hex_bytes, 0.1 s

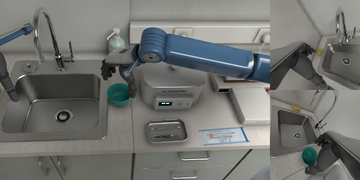R -35 687 610, 1 100 -2, -74 2 67, 120, tips 21 -4 177, 30 137 178, 6 137 178, -18 138 173, -40 138 150. L -390 541 477, 0 100 0, 74 0 -67, 136, tips 21 15 175, 30 -148 177, 6 -149 178, -18 -150 173, -40 -147 146. Camera 1714, 3 76 65, 100 -4 0

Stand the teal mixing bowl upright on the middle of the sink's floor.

8008008008008008001F6800800800800800800800800800800800800800800800800800800800800800000800800800800800800800800800800800800800800800
